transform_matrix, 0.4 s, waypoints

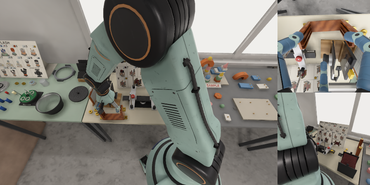R 389 183 173, 1 -1 -100, 87 49 0, 93, tips 0 -55 147, 47 27 146, -47 27 146. Base. Camera 33 178 771, 50 -26 -83, -46 -89 0
matrix: -0.490 0.872 0.006 0.389 0.871 0.490 -0.013 0.183 -0.014 -0.001 -1.000 0.173; gripper: 0.093; thumb: 0.000 -0.055 0.147; index: 0.047 0.027 0.146; middle: -0.047 0.027 0.146
base: 0.000 0.000 0.000

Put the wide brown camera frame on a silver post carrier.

matrix: -0.540 0.842 0.006 0.389 0.842 0.540 0.003 0.192 -0.001 0.007 -1.000 0.048; thumb: 0.000 -0.054 0.146; index: 0.047 0.027 0.147
